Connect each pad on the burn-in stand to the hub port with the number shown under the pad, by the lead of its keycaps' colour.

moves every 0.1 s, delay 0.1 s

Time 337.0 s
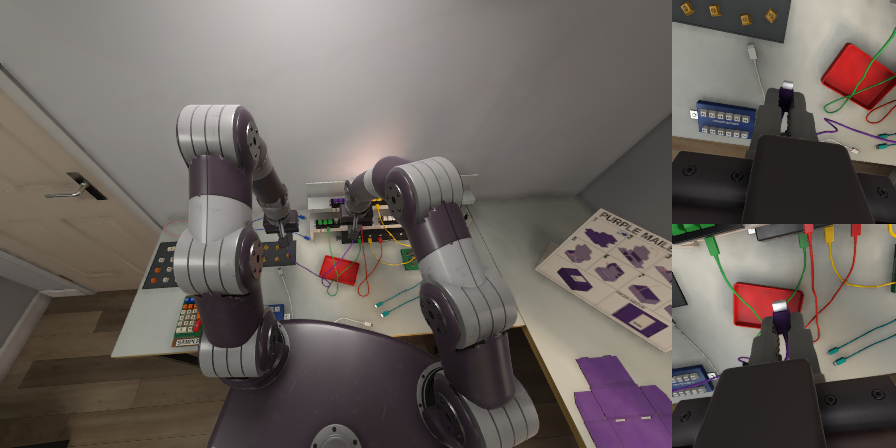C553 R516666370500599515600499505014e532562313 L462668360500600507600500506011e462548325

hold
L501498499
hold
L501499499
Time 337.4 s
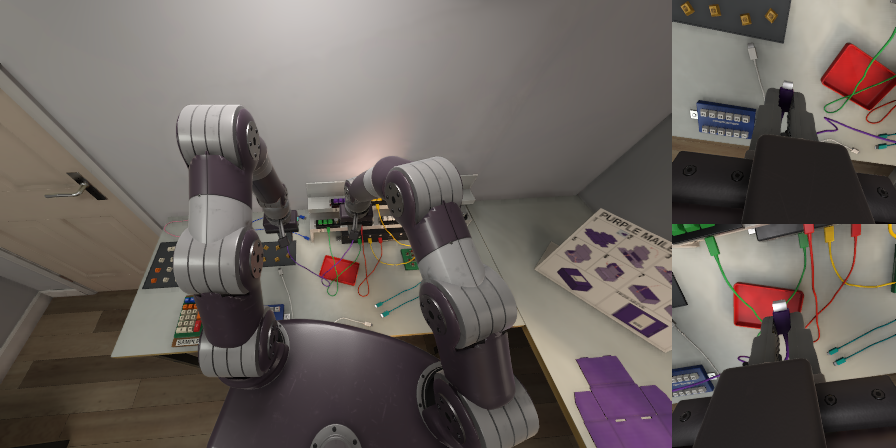C553 R516666370500599515600499505014e533562313 L463667360500600507600500506011e462548325

hold
R500508500
R500521502
R500535504
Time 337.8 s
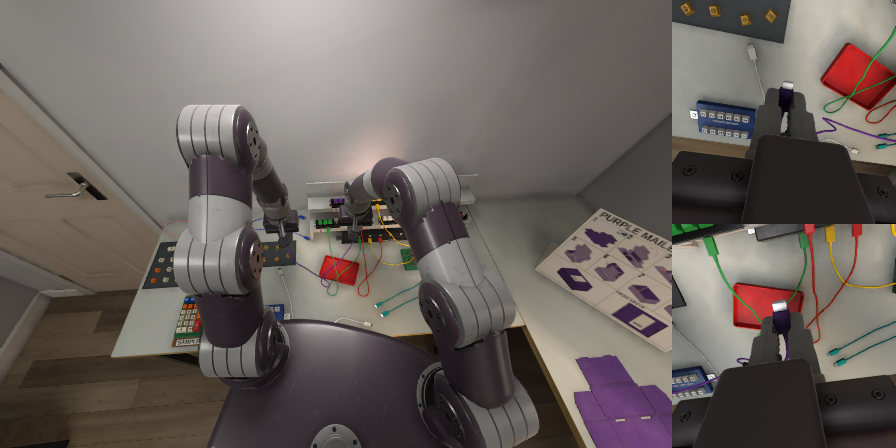C553 R516669370500599515600499505014e532563314 L463667360500600507600500506011e462548325

R500544506
R500549506501499501500
R501551506
R501550506
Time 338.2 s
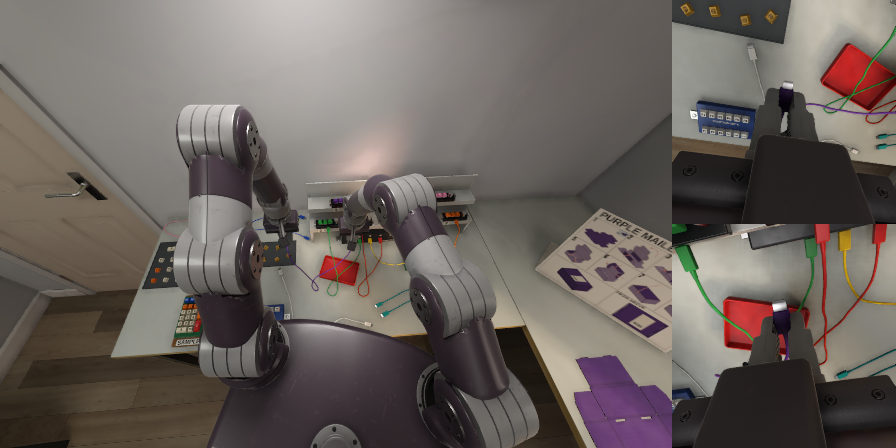C553 R515688373499599514600500506014e531577320 L463668360500600507600500506011e462548325

R501549507
R501542510
R500534511
R500523510
